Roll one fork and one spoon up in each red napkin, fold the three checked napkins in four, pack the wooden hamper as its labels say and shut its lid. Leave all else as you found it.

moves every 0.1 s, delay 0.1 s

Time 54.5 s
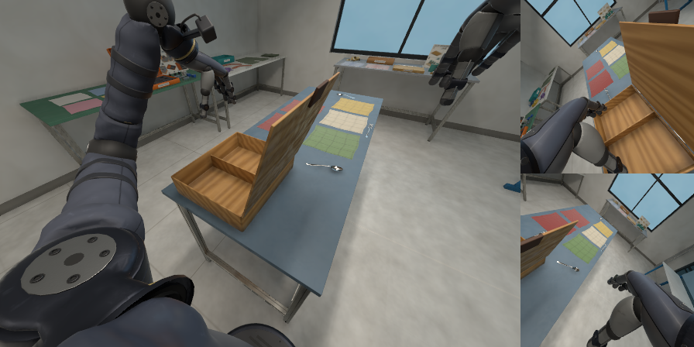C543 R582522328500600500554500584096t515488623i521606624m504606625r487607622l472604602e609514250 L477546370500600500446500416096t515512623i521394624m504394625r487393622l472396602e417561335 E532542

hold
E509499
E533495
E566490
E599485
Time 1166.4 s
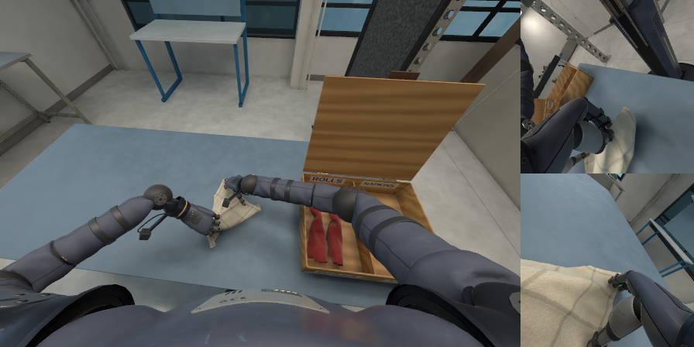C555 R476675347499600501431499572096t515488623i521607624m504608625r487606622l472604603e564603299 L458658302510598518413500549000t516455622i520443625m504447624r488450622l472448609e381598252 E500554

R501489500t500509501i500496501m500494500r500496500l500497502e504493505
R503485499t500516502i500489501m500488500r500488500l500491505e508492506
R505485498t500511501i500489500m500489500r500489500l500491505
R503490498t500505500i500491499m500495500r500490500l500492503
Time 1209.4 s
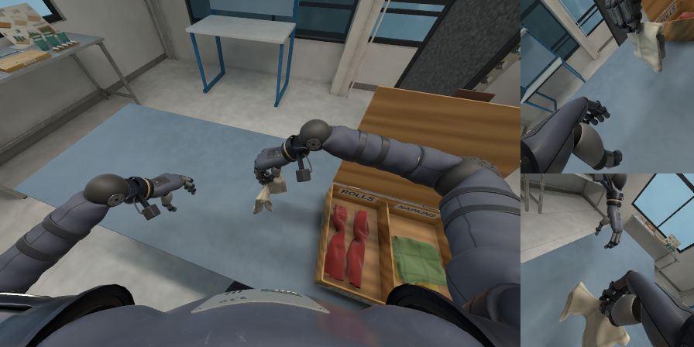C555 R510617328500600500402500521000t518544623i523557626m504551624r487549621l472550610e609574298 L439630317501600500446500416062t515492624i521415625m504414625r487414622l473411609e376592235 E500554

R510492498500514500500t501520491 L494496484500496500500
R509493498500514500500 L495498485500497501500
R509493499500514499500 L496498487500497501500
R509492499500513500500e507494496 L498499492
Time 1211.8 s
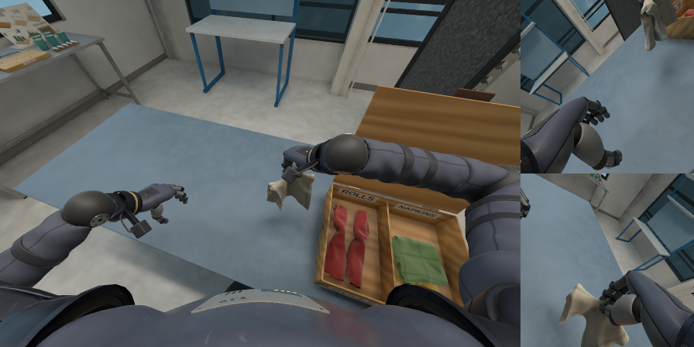C555 R528607325500600501457499590000t517545623i523557626m504551624r487548621l472550610e618571291 L436628308500600500452500412062t515492624i521415625m504414625r487414622l473411609e375588224 E500554

hold
L501500500
hold
hold
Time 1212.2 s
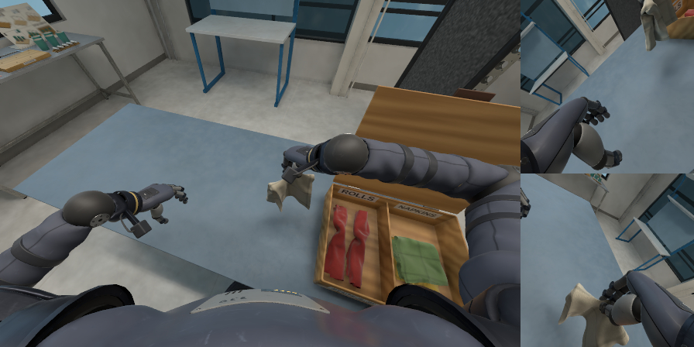C555 R528607325500600500457500590000t517545623i523557626m504551624r487548621l472550610e618571291 L436628308500600500452500412062t515492624i521415625m504414625r487414622l473411609e375588225 E500554

hold
B500500497
B500500489
B500500476
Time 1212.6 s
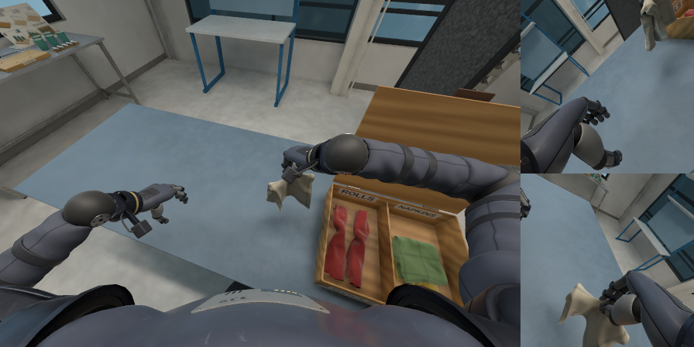C555 R528607325500600501457500590000t517545623i523557626m504551624r487548621l472550610e618571291 L437628308500600500452500412062t515492624i521415625m504414625r487414622l473411609e375588225 E500554

R501500499 L501500501 B500500463
R502500499 B500500452
B500500442
L501499500 B500500434
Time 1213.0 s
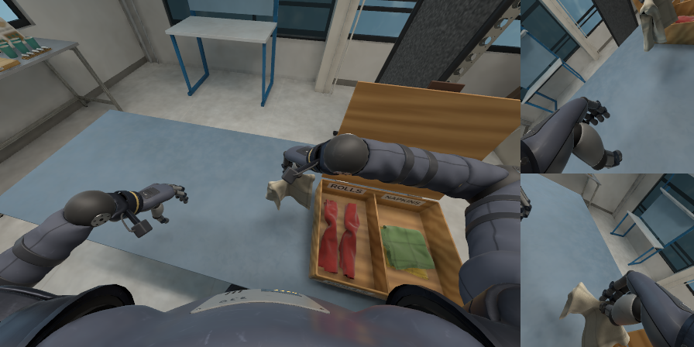C555 R528607325500600501457500590000t517545623i523557626m504551624r487548621l472550610e618571291 L437628308500600500452500412062t515492624i521415625m504414625r487414622l473411609e376589225 E500554

R501499500 B500500428
L501500500 B500500425
R501500500500501500500 B500500423
B500500423
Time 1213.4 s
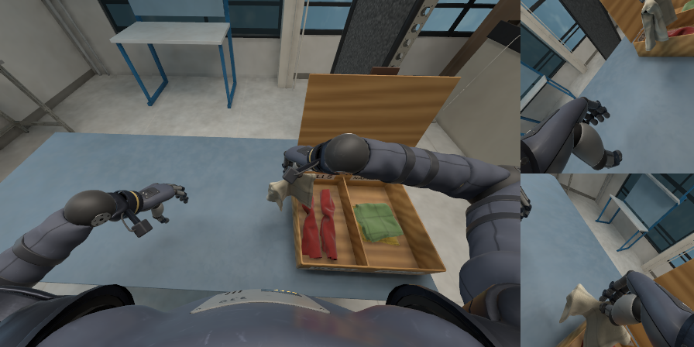C555 R528606325500600500457500590000t517545623i523557626m504551624r487548621l472550610e619571291 L437628308500600500452500412062t515492624i521415625m504414625r487414622l473411609e376589225 E500554

B500500425
B500500430
B500500436
B500500445
